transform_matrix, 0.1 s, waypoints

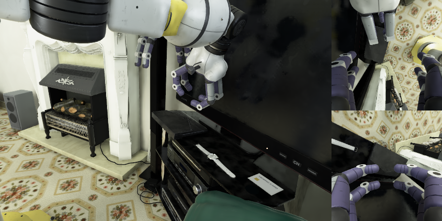R 859 119 178, -17 46 -87, -63 63 46, 43, tips 29 -35 211, 29 34 210, -29 34 210, -29 -35 210. L 758 204 323, 0 0 -100, -87 -49 0, 202, tips 29 117 235, 29 -117 235, -29 -117 235, -29 117 235. Camera 616 -678 413, 16 93 -34, 99 -16 3
right matrix: -0.758 -0.629 -0.174 0.859 -0.627 0.628 0.461 0.119 -0.181 0.458 -0.870 0.178; gripper: 0.043; thumb: 0.029 -0.035 0.211; index: 0.029 0.034 0.210; middle: -0.029 0.034 0.210; ring: -0.029 -0.035 0.210
left matrix: 0.485 -0.874 0.005 0.758 -0.874 -0.485 0.001 0.204 0.002 -0.004 -1.000 0.323; gripper: 0.202; thumb: 0.029 0.117 0.235; index: 0.029 -0.117 0.235; middle: -0.029 -0.117 0.235; ring: -0.029 0.117 0.235

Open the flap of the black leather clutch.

right matrix: -0.758 -0.629 -0.174 0.858 -0.627 0.628 0.461 0.119 -0.181 0.459 -0.870 0.125; thumb: 0.029 -0.034 0.211; index: 0.029 0.035 0.210; middle: -0.029 0.035 0.210
left matrix: 0.490 -0.872 0.004 0.758 -0.872 -0.490 0.003 0.204 0.000 -0.005 -1.000 0.270
